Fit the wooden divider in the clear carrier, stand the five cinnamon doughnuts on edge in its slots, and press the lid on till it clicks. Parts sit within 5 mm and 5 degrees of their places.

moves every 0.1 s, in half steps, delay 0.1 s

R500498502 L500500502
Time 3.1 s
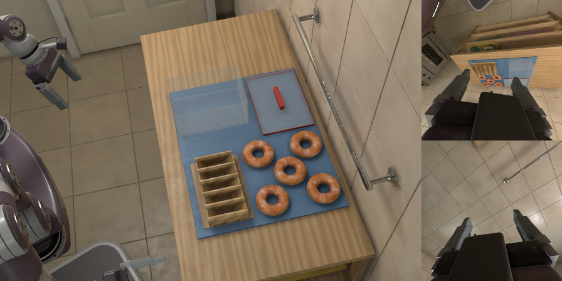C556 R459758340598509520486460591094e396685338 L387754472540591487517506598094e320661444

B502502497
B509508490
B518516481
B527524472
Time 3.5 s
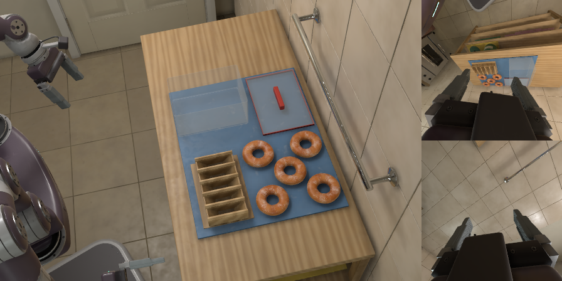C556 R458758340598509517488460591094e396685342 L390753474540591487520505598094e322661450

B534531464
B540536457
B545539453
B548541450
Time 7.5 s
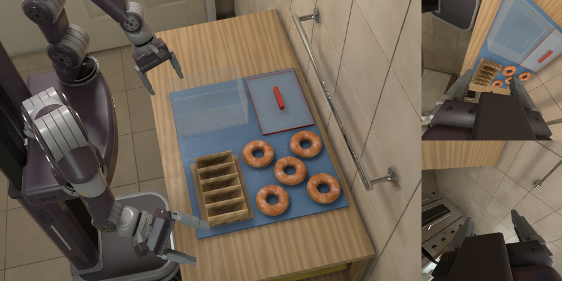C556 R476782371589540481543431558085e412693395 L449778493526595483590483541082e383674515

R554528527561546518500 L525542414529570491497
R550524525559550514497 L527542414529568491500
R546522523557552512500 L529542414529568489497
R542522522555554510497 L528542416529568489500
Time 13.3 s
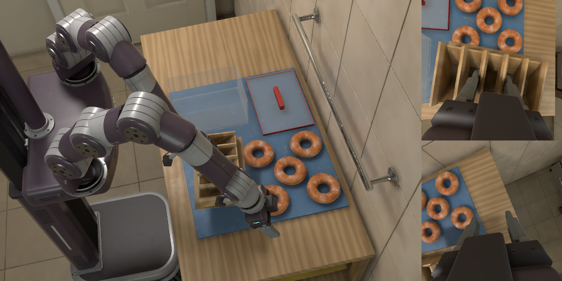C556 R520803393542591499496500400061e450699408 L484805444549587499499499400055e421703476

L497436546503534494500
L494468560502536498500
L491488569502536500500
L491496573502536500500
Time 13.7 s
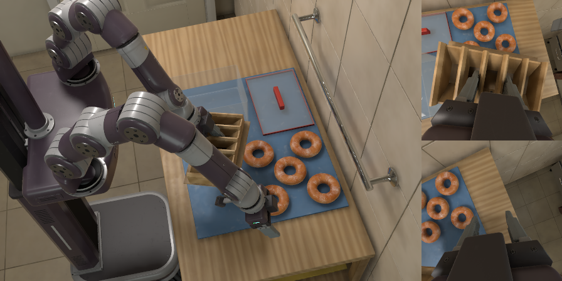C556 R520803393542591499496500400061e450700408 L484797453549587488475500403055e419695485

R493500509 L489496573504534500500
R488506521 L487498573504534502500
R483512534498498500500 L487498573504534502500
R479518548498496502500 L489498573504536502500
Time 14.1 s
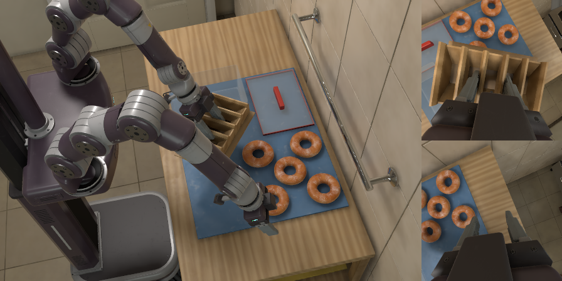C556 R519804397542591498496500400061e450699410 L481797471541588475446501416055e420690500

R474522558500496502500 L489498573504536500500
R472526562500496500500 L489500573504534500500
R474528562500494500500 L489498573504534502500
R476532560 L489498573504534502500
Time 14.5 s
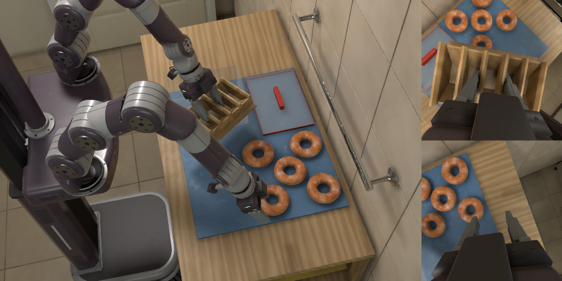C556 R514810409541591499499499400061e451700414 L479797484533588467427502432055e422688508

R483538553502496502500 L489498573502534500500
R492546541502496502500 L489498573502536500500
R504546524 L489498573504536502500
R511542511 L489498571504536502500
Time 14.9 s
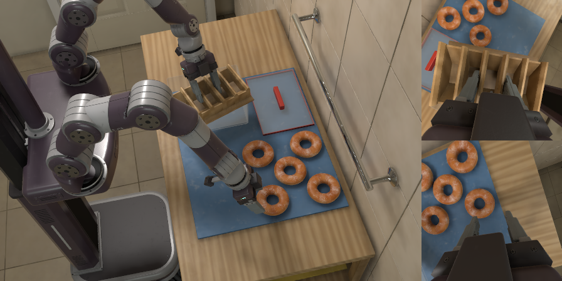C556 R513820420540592500502500400061e453709421 L476797502519590460409501458055e425689521

R512534503 L489500569504534500500
R510526499 L489502565504530500500
R506514499 L493510550502522500500
R500504500 L497524526502512500500
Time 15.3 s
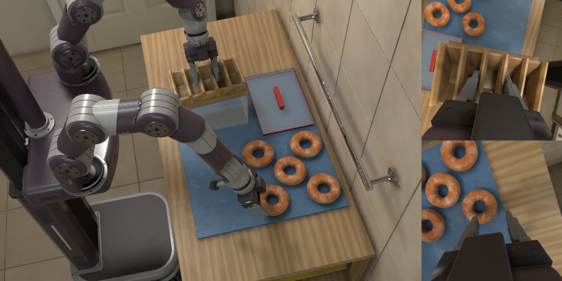C556 R515827420540592501502500400061e455714421 L474798515509590458402500478055e426691528

L499526510502504500500
hold
hold
L498496500
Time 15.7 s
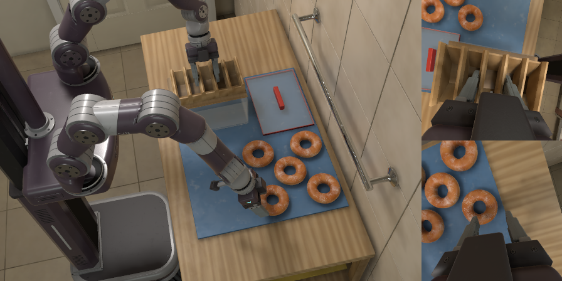C556 R515827420540592501502500400061e455715421 L474803517508591458402500482055e430694530

hold
hold
hold
R498500498 L498496498
hold
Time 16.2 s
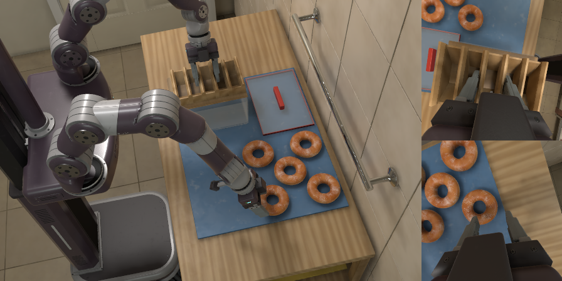C556 R515827420540592501502500400061e455715421 L475803517508591458402500482055e430694530

hold
hold
R506490501500498498500
R514484501500498496500
R510488501
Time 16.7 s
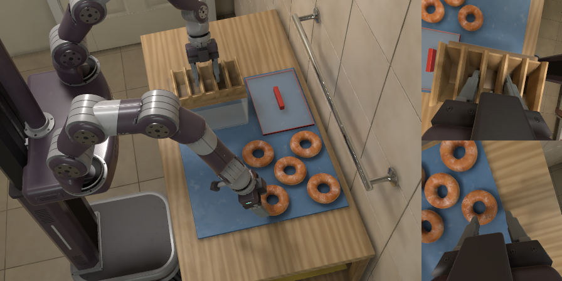C556 R516826420540592501503500400061e455715421 L475803517508591458402500482055e430694530

hold
R498498500
hold
R500502500500500500497 L496500500
R508518501 L492518497
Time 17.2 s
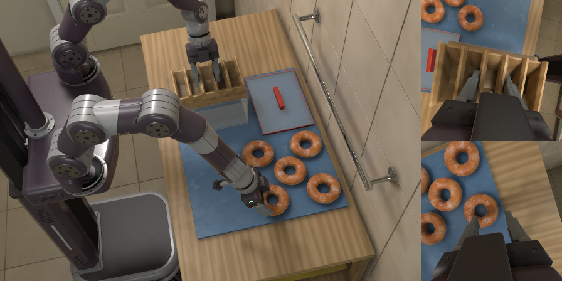C556 R518825420541591501503500400061e455715421 L475803517508591458402500482055e430694530

R516536502500498500497 L488540497498500502500
R520544502 L490560499
R518542502500500498497 L496572500
R516536502 L496576500
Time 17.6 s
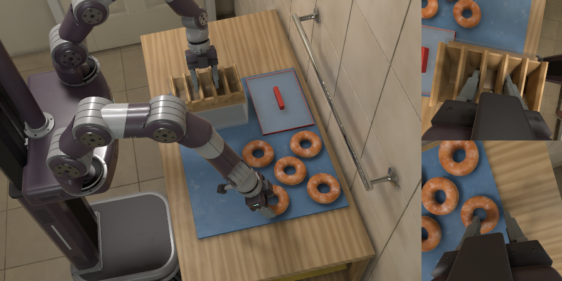C556 R521832420541591501504500400054e459721421 L473811516507590457402499482055e434700531

R512528501500500500497 L496572502
R506516501500500500500 L496558502
R500504500500500498497 L496546502
L496534502
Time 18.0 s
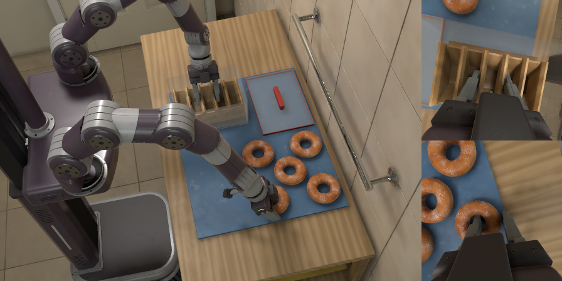C556 R524839421541591502503500400045e461728421 L473829516507590457402499482055e443713534

R496498500500500500497 L498524500
L498512500
R498498500500500500497
hold
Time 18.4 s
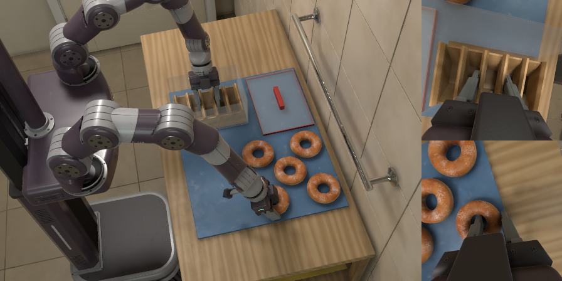C556 R524839421541591502503500400040e462728421 L473834516507590457402499482055e445717534

R496498500500500500497
hold
hold
L498498500500500500514
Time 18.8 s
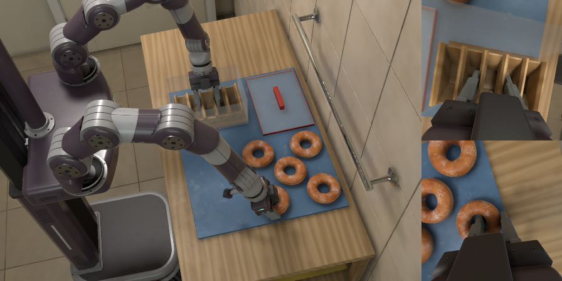C556 R524839421541591502503500400039e462728421 L473834516507590457402499482055e445717534

L498498500500500500513
hold
hold
R498496500 L498496502
R498480500 L497478510
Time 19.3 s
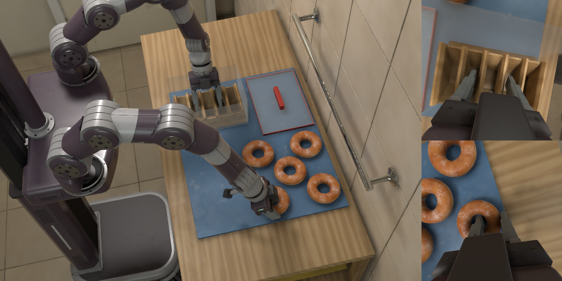C556 R524839421541591502503500400039e462728421 L473834516507590458402499482068e445716534

R498460500 L494454518
R496442502500500500497 L492430517
R494430503 L495414514
R489426513506502499500 L497402506500500502500
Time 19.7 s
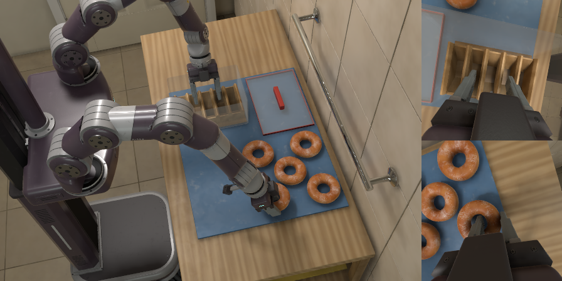C556 R524829421541591502503500400038e461717421 L473823519508590458402500482068e438706535

R483428526512502499500 L500398498498496504500
R476442544520502500500e467458507 L506410480491484509500
R470458557526504501500e463474506 L513426467482470514500e487482491
R470468563528504501500 L520448460478460520500e493488489
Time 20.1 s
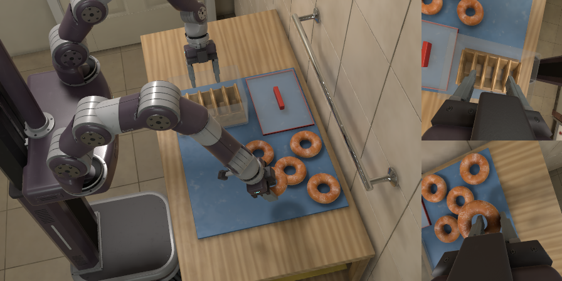C556 R521816426542590508502508400038e456708422 L473805518507589456403496476068e431696532

R468474563530504499500 L523466454476456522500e501498490
R468476563530504499500 L523472452476454522500e505502490
R468474563530502499500 L523472454476454520500e505502490
R468474563530502501500 L525474454476454520500e503500490
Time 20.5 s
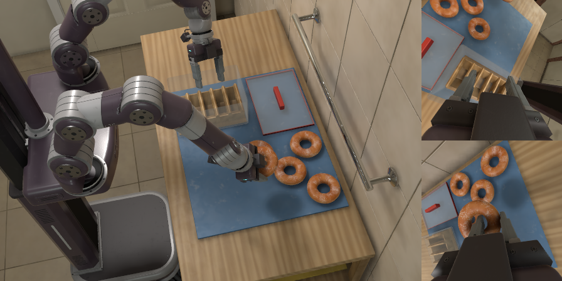C556 R514810441543586528499531405037e444706425 L479795508510582444420473446068e430694529

R468476563530504501500 L525474454476454520500e503500490
R468476563530504499500 L524474456474454520500e501498488
R468474563530504499497 L524474456474452520500e499498488
R468474561528502499500 L524474456476452522500e498496484
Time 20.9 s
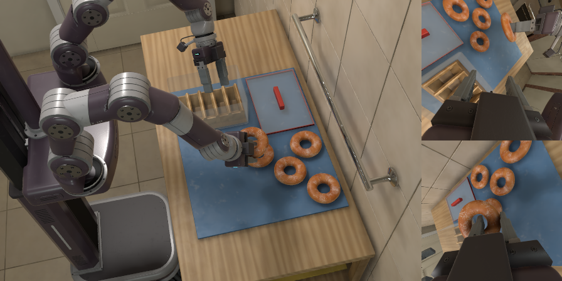C556 R508805455545578544496551414037e438705427 L484790498519574435448452429068e430694526

R470474557526502501500 L524474458476454520500e498494484
R473478550524502500500 L522476460478458518500e498494484
R478482542522502500500 L519478466480462516500e496494483
R483486532516502500500 L517482474485470513500e495496485
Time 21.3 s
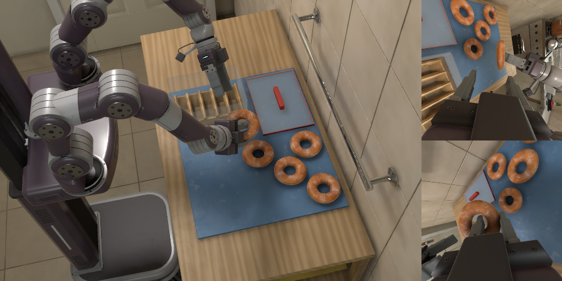C556 R503800465546570555495564423036e434705428 L489786490529568433478436426068e429692524

R488488523512502499500 L512486481487478509500e497498490
R493492513 L505492488e500500496
Le500500498
L498500500500500500500
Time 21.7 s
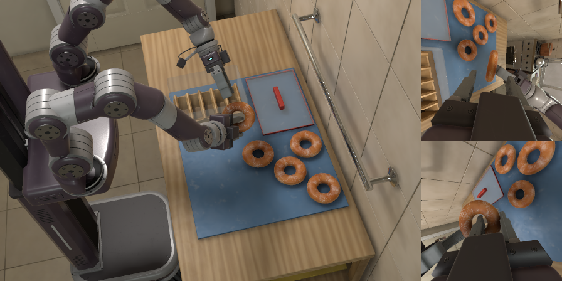C556 R500798471547564560494571430036e432706429 L492783486536564432494429430068e428692521

hold
hold
L505514486498500498468
L515530473
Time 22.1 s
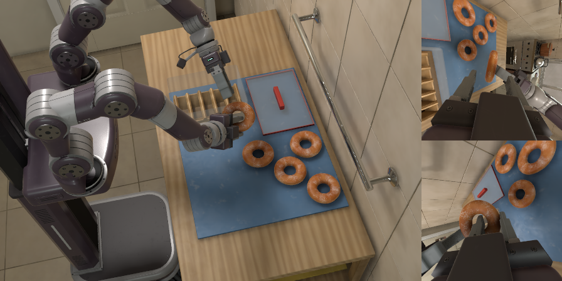C556 R500798471547564561494571430036e432706429 L492783486536564432495429430068e428692521

L515532471498500500500
L513524475
L506512484
hold
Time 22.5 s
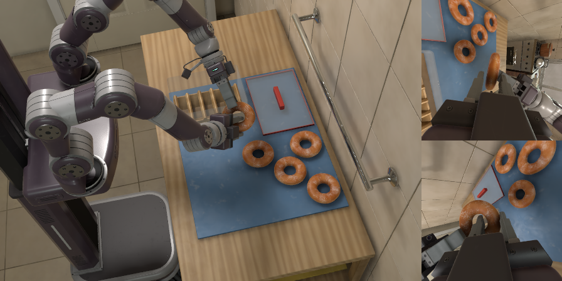C556 R500798471547564560494571430036e432706429 L496790480536563431494428431036e434697518

hold
hold
R498498500 L498498500500500500497
L498498500500500500496
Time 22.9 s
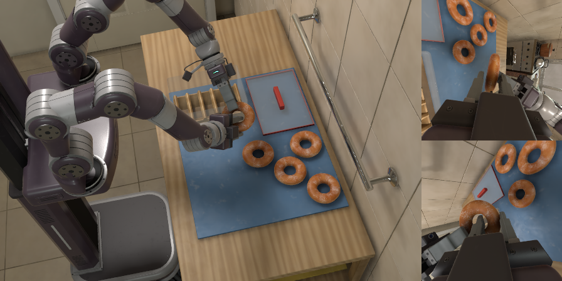C556 R500798471547564561494571430036e432706429 L496790480536563431494428431036e434697518

L498498500500500498497
hold
L498498500500500500497
hold
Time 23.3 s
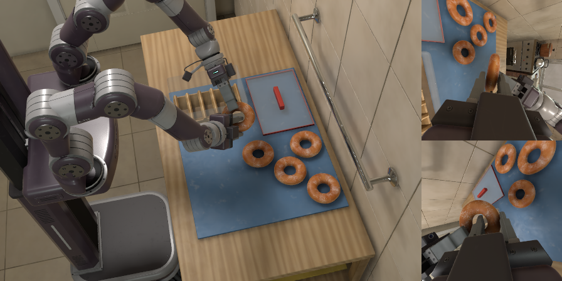C556 R500798471547564561494571430036e432706429 L496790480536563431494428431026e434697518

L498498500500500500497
hold
L498498500500500500497
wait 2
R498498500500500500524
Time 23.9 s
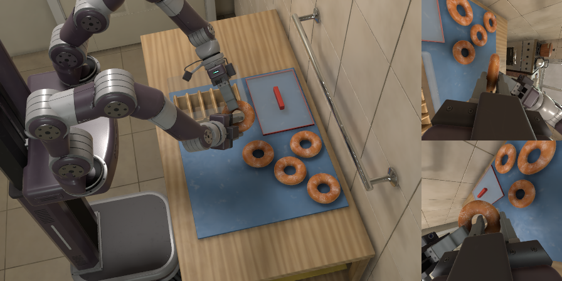C556 R500798471547564561494571430036e432706429 L496790480536563431494428431024e434697518

hold
hold
hold
L498498500500500500497
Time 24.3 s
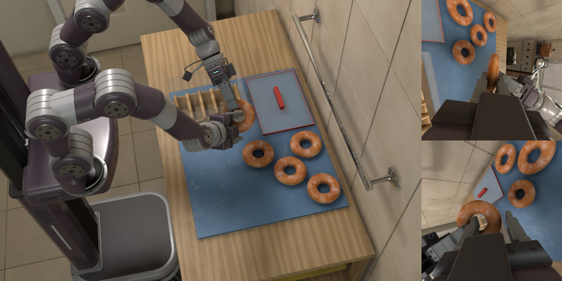C556 R500798471547564561494571430060e432706429 L496790480536563431494428431023e434697518

L498498500500500500496
R493492493 L498498500500500500508
R484478482 L498498500500500500508
R477472472496498500500
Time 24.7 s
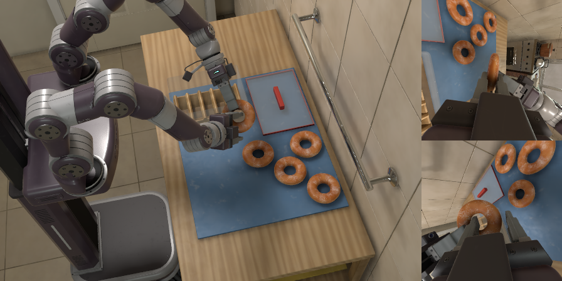C556 R500798470547564561494571430060e432705429 L496790480536563431494428431021e434697518

R477476468490494499500
R489490473482490496500 L495498508502504496500
R504510484476486496500 L496500520507514493500
R511522493472484497500 L497500532513526487500
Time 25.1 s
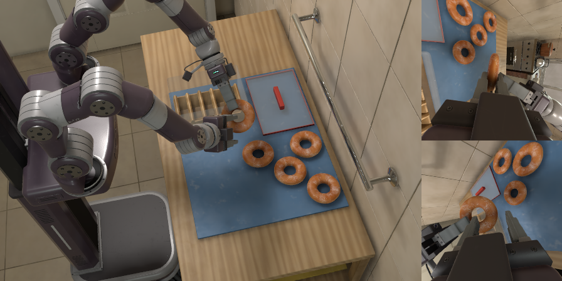C556 R496793464546568558498566425060e427700426 L496790480536563432493429430021e434697519

R515524495472484497500 L496500542518536484500
R513524495472486495500 L493498550522540482500
R511524495472486495500 L493498552522542480500
R511522495472484495500 L493500550522542480500
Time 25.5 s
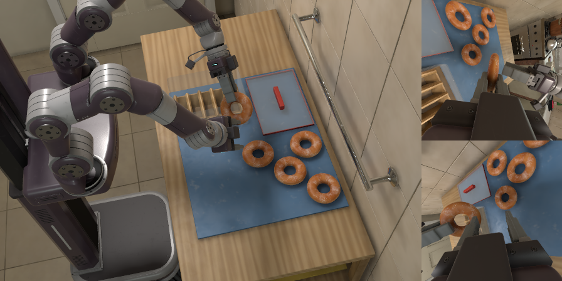C556 R500800462541579546510547412060e433701429 L495790490525569432463442427021e435698524

R513524493474486495500 L495500550522540480500
R513524493474486495500 L495500552522542480500
R513522493472486495500 L495500552524542482500
R513522493472486495500 L495500552524542482500
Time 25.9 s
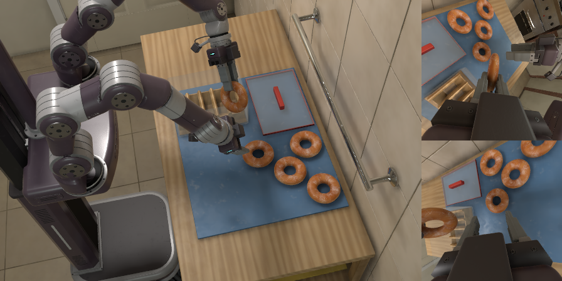C556 R503805461539586534521528406060e438702433 L494791502515576437434461436021e435699528

R513524493472486495500 L495498552522542480500
R515530495474486495500 L495498552522542480500
R520540496474486495500 L495500552522540480500
R524550500480488496500 L497500548522538482500
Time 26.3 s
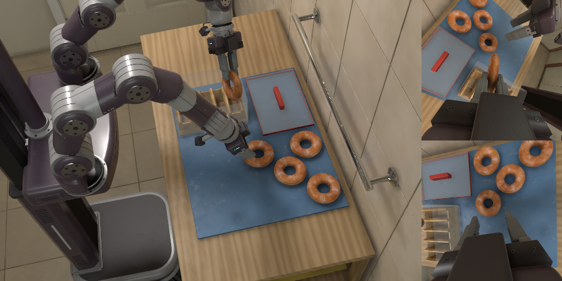C556 R506811460538590522531510405060e444703437 L493791512509583445414479453021e435699530

R524554504488494499500 L498498544520536484500
R520546506 L496498536516530485500
R514536505 L497498526513522489500
R508522503 L498498516509514493500
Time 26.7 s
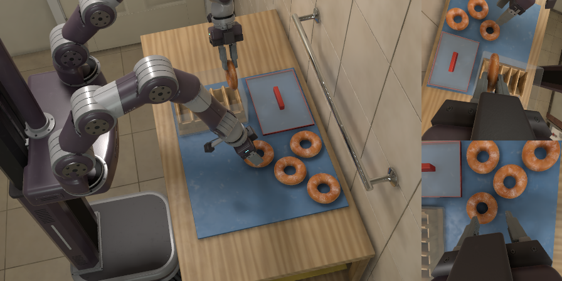C556 R512823461538591515536500407060e454713442 L493791522507589456403496477021e434699532

L497496506
hold
hold
hold
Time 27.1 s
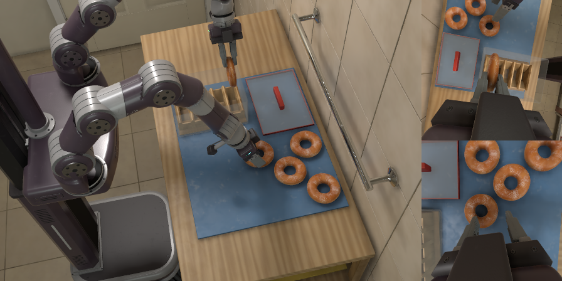C556 R513825461538591515536500407060e454714442 L493791524507590458402499481021e434699532

hold
R506520503500500498497 L498522502
R513540507 L498546504
R517546508500500498497 L500564502
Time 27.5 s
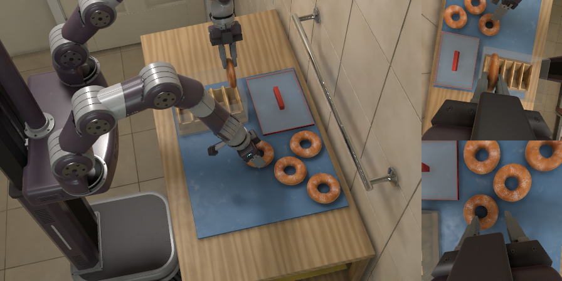C556 R514829462539591515536500407057e455719442 L493796524507590458402499481021e436701533

R517544508 L500574500
R514538505500500498497 L498570500502500498500
R510530503 L496560500
R506516503500500500497 L496550498
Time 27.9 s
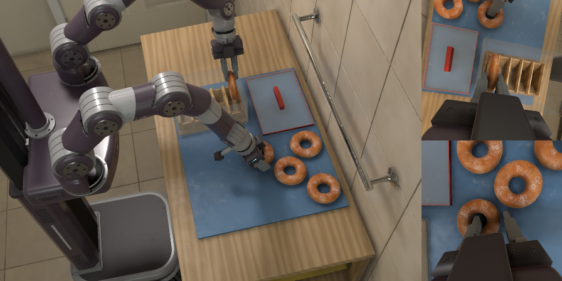C556 R518838463539591515536500407051e458728444 L493811524507591458402499482021e442709535

L496546498
R500500500500500498497 L498542500
L498536500
R498498498500500500497 L498520500500500500500
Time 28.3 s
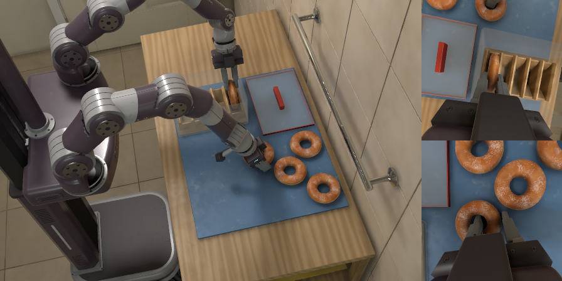C556 R518839464540591515536500407045e459728444 L493821524507591458402499482021e445716536

hold
R498500498500500500497
hold
R496498500500500500497
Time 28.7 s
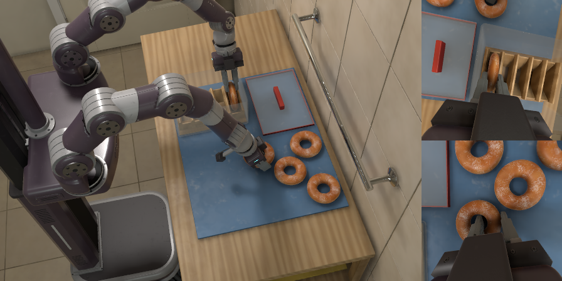C556 R518839464539591515536500407040e459728444 L493822524507591458402499482021e446716536

hold
hold
hold
L498498500500500500515
L498498500500500500509
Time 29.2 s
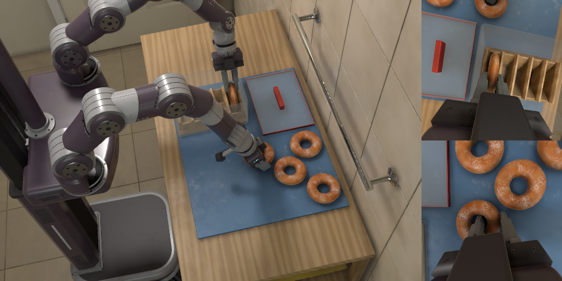C556 R518839464539591515536500407039e459728444 L493822524507591458402499482021e446716536

R498500498
hold
R498494498 L498494500
R498476498 L495474508
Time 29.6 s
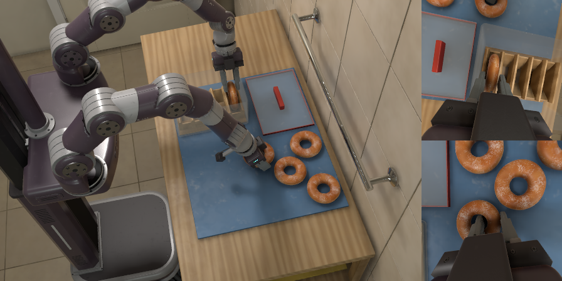C556 R518839464539591515536500407039e459728444 L493822524507591458402499482030e446716536

R498450500 L494448516
R496426500502500498497 L495422512
R492414499506502501500 L494408499498496502500
R486416503514508503500 L494416477489480509500
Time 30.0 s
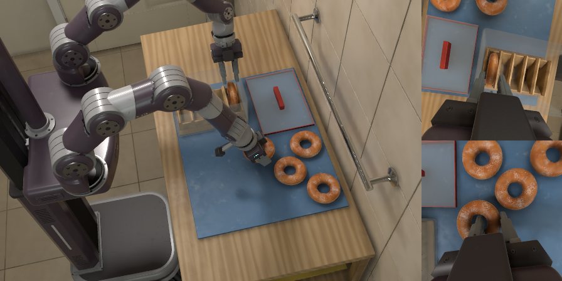C556 R518827464540590516536501407038e457715443 L493809527507590458402499481030e439706535

R477430506522512504500 L496436457482466516500
R475450508526514505500 L497458447478460520500
R475468508530514505500 L495470445476456522500
R475474510532516505500e472494477 L495476445476454522500
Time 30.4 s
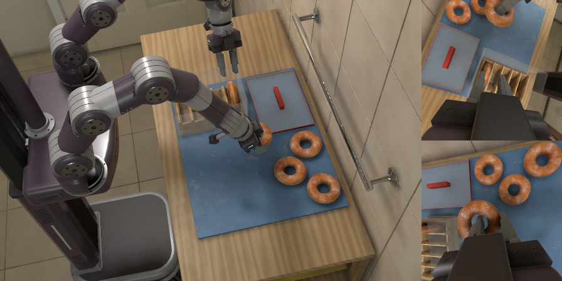C556 R514813465539588527527517405038e448708438 L492797518509586449411484458030e436701533

R473474509530516505500 L497476445476454520500
R473474509530516505500 L497478445474454520500
R473474509530516505500 L497476447474456522500
R473474509530514505500 L497476447476456522500
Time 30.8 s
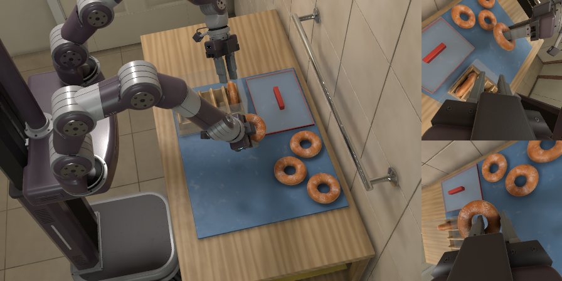C556 R509808467541581541515539409037e442706434 L492792506516578439434462435030e434698530

R475474508530514505500 L497476447476454520500
R477474508530516505500 L497478447476454520500
R477474508530516505500 L499476452476456520500
R477476508526514505500 L498478456478460518500
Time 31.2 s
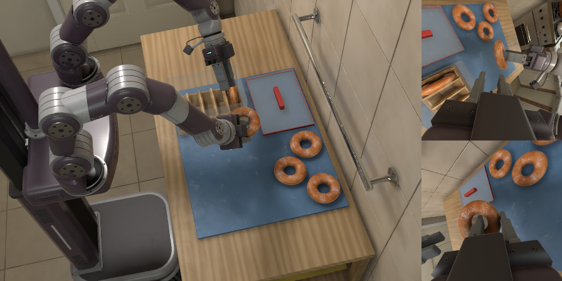C556 R504803469544572553503558419037e436705431 L492787495526570433466442426030e431694525

R479480508522510504497 L498482460480464516500
R485484507518508502500 L497484468485470513500
R490488503514506501500 L498488478489478509500
L497494488493490505500
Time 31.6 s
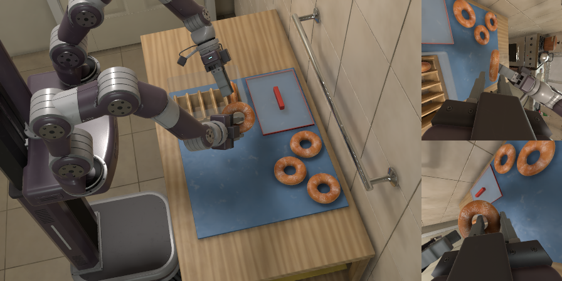C556 R500799471547565560496569428037e434705430 L492784488535565433490431428030e428692522

hold
hold
hold
hold
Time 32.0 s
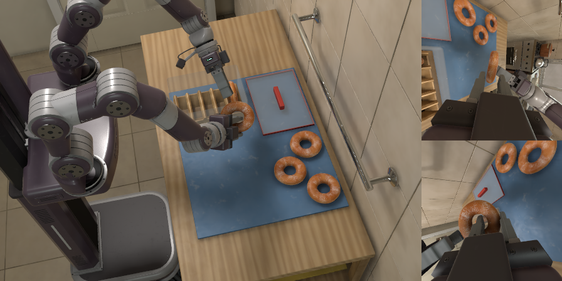C556 R500798471547564561495571430037e434705429 L492783486536564432495429430030e428692521

hold
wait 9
L506512484498500500506
L515526469498498500500
R498498500 L517530468
